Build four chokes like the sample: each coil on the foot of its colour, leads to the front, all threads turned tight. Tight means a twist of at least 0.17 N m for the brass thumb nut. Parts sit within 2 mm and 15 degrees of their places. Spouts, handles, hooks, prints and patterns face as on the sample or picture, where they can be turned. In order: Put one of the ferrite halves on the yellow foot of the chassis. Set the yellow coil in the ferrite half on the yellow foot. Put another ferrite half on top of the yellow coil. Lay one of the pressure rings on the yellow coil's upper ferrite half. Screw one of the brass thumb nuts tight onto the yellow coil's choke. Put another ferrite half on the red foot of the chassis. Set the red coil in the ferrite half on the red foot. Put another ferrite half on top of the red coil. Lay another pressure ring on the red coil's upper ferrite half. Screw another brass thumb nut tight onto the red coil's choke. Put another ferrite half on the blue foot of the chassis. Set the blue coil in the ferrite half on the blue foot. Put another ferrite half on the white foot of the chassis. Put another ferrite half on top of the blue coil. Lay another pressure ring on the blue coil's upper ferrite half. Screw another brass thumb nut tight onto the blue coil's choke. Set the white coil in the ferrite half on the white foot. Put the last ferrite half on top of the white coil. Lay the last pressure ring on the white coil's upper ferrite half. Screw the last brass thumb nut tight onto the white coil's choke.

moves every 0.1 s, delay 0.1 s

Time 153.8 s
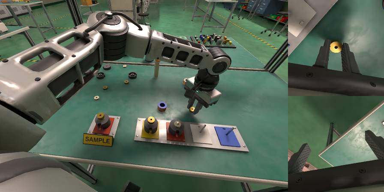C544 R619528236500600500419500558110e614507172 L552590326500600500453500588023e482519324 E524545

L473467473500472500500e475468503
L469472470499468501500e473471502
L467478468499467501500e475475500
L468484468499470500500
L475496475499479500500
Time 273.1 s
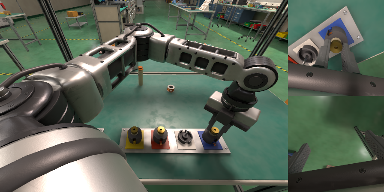C541 R611530185500600500451500587110e580509130 L561583305500600500564500423023e499524341 E549541

hold
hold
hold
hold
L500500500500509500500
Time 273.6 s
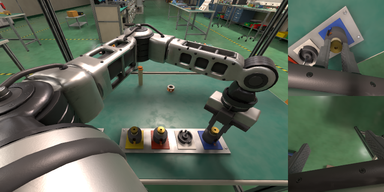C541 R611530185500600500451500587110e580509130 L561583305500600500567500426022e498524341 E549541

L500500500500519500500
L500500500500522500500
L500500500500519500500
L500500500500513500500
hold
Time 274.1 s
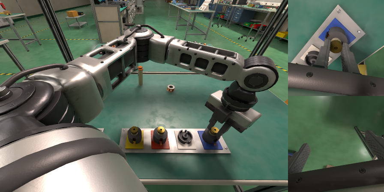C541 R611530185500600500451500587110e580509130 L561583305500600500548500412022e498525341 E549541

hold
hold
hold
L500500500500502500510
hold
hold
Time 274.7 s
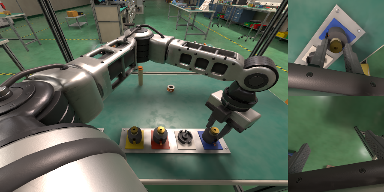C541 R611530185500600500451500587110e580509130 L561583305500600500544500410032e499525341 E549541

hold
L500495500e499493500
L499487501
L497482510500496500522
L492483525500491500500
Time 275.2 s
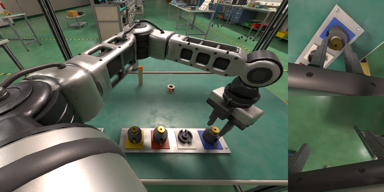C541 R611529186500600500451500587110e580509130 L561579306500600500543500410032e498522341 E549541

L488490541500485500500
L485498552500479500500
L483504557500475500500
L483506558500472500500e471501507
L483506558501470500500
